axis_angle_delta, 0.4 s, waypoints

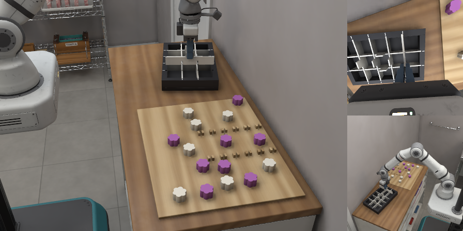R 615 132 105, 0 0 -100, -19 -98 0, 3. Base. Camera 325 -1080 723, 15 80 -57, 98 -19 -1

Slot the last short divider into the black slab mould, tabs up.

position: -0.1 0.0 -1.5; gripper: 0.0
base: 0.0 0.0 0.0
